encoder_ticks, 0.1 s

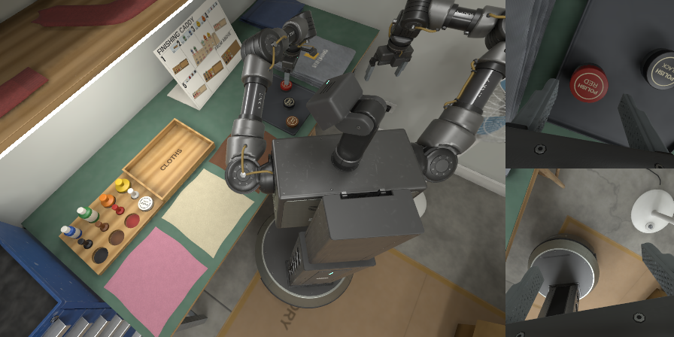R joints -47 144 63 107 -79 32 151, 504 -268 192, 0 0 -100, 10 -100 0, 110. L joints 114 -9 -131 57 -64 43 -137, 644 63 86, 0 0 -100, -91 42 0, 68. Torso joints 588. Base. Camera -249 247 958, 46 1 -89, -6 -100 -4
1509,3688,2761,3268,1152,2410,3766,110,3349,1950,554,2700,1322,2537,484,68,588,0,0,2048

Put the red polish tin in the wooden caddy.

1508,3688,2761,3268,1152,2410,3766,110,3347,1952,554,2701,1323,2534,485,68,588,0,0,2048
